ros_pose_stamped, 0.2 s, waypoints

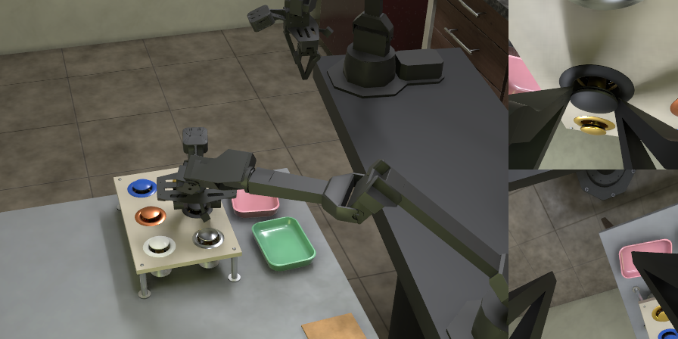R 316 -155 256, 0 -1 -100, -2 100 -1, 66. L 564 74 93, -5 -59 -81, 100 -8 0, 37. Camera 671 1409 1131, -13 -80 -58, -99 15 1
right_pose: {position: {x: 0.3163, y: -0.1552, z: 0.2564}, orientation: {x: -0.011, y: 1.000, z: -0.007, w: 0.002}}
right_gripper: {position: 0.0660}
left_pose: {position: {x: 0.5643, y: 0.0740, z: 0.0931}, orientation: {x: 0.699, y: 0.643, z: -0.228, w: 0.212}}
left_gripper: {position: 0.0373}

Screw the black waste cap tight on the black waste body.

right_pose: {position: {x: 0.3161, y: -0.1550, z: 0.2565}, orientation: {x: -0.012, y: 1.000, z: -0.007, w: 0.002}}
left_pose: {position: {x: 0.5669, y: 0.0785, z: 0.0928}, orientation: {x: 0.705, y: 0.621, z: -0.257, w: 0.226}}
left_gripper: {position: 0.0583}
